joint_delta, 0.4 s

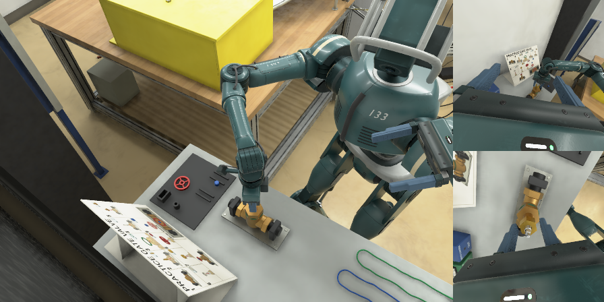R joints 96 15 -93 86 -84 89 106, 469 -11 149, 0 0 -100, -58 -82 0, 45. L joints 38 93 33 139 -71 67 36, 297 224 497, 85 -46 -26, -48 -88 -3, 110. Torso joints 408. Base. Camera 716 440 1077, -23 -56 -79, -87 49 -10

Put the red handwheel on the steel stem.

R525514505529484503486500 L501500501500501501501500 B500500500
